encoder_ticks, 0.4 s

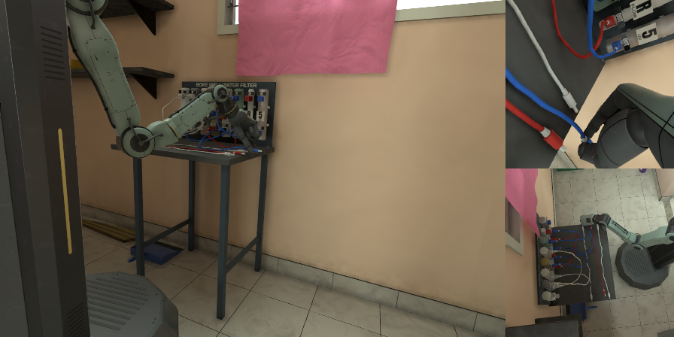R joints 38 13 114 -5 -80 -41, 519 -382 748, -9 -52 -85, 99 -16 0, 0, tips 20 42 148, 22 70 150, 8 53 77, -14 50 69. Torso joints 455. Base. Camera -565 -648 887, 95 23 -20, 24 -97 5
2478,2194,3342,1995,1141,1584,0,20,42,148,22,70,150,8,53,77,-14,50,69,455,0,0,2048

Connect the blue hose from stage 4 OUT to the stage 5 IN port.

2524,2325,3330,2212,953,1437,0,22,60,142,24,53,143,8,53,77,-14,51,68,455,0,0,2048
